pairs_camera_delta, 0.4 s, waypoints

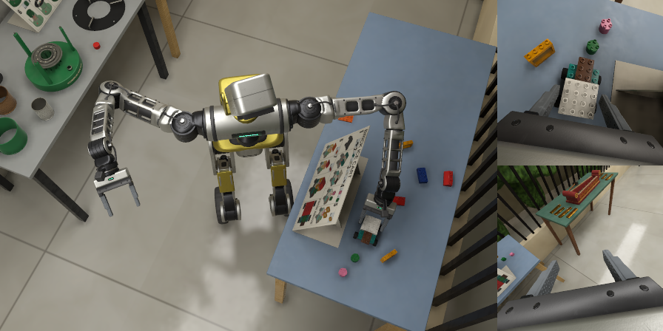R -410 139 1611, 32 93 19, -93 35 -11, 82. L 478 227 1903, -16 77 61, -92 -35 20, 75. Base. Camera 1914, -4 -42 -91

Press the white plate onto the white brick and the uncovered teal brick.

R: position x=+0 y=+0 z=+0 | L: position x=-1 y=-7 z=-13 rotation rx=-0.5 ry=+0.1 rz=+0.0 | base forward=+0 left=+0 turn_left=+0.0
